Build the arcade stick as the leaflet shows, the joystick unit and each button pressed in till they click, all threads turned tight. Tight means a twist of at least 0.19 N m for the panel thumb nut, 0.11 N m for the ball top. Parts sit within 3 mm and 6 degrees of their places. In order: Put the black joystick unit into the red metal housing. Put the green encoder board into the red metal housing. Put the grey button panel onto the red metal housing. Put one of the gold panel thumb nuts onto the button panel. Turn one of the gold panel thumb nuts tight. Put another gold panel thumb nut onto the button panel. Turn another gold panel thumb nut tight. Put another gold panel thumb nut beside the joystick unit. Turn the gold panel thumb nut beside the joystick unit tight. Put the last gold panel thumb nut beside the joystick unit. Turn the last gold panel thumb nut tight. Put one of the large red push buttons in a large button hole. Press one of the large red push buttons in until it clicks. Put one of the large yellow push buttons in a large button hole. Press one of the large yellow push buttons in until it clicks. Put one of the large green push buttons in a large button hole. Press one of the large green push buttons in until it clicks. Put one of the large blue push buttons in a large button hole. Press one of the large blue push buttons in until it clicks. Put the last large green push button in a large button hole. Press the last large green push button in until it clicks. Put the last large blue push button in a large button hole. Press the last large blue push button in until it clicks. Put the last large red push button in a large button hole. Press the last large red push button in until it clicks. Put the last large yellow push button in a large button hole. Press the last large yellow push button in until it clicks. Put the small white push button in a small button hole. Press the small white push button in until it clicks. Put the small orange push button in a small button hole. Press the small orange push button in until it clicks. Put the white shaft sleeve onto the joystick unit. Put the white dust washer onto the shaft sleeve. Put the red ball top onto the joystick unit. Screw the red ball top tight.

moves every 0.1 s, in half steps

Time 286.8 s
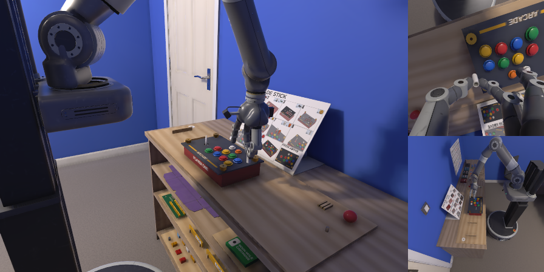C521 R538583437499600507483493598008t500483676i530594676m500514678r470595676e491429415

R439482586500496500500
R440482587
R440482587501498502500
R441482584501496502500
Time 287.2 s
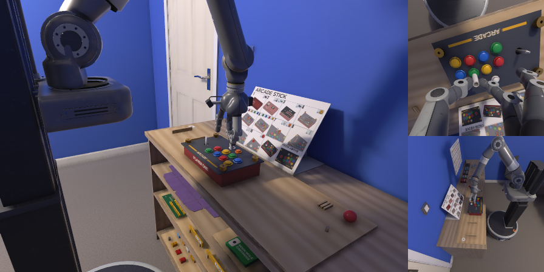C521 R524579457499600507481493598008t500483676i530594676m500514678r470595676e483425425

R441480584
R441480584500496500500
R442482582
R447484574501498502500e460492543
